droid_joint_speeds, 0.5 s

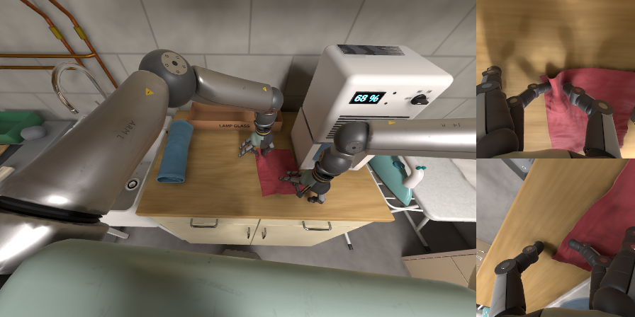R joints 104 48 -121 127 -67 -6 118, 405 -225 18, 2 1 -100, 68 74 2, 39, tips 0 -28 144, 23 103 129, 0 28 147, -23 100 132. L joints 101 -7 -126 67 -57 20 -99, 598 -47 16, 7 -2 -100, 5 -100 2, 19, tips 0 21 143, 23 -88 140, 0 -15 144, -23 -91 139. Torso joints 780. Base. Head 6 54. Camera 127 5 597, 59 6 -81, 10 -100 0

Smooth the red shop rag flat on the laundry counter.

[0.06, 0.16, -0.09, 0.04, 0.02, -0.02, -0.14, 0.67, 0.000, -0.004, 0.000, 0.000, 0.000, 0.000, 0.000, 0.000, 0.000, 0.000, 0.000, 0.000, 0.00, 0.00, 0.00, -0.01, 0.00, 0.01, 0.00, 0.82, 0.000, 0.004, 0.001, 0.000, -0.014, -0.011, 0.000, -0.006, 0.004, 0.000, -0.012, -0.009, -0.002, 0.000, 0.000, 0.000, 0.00, 0.00]
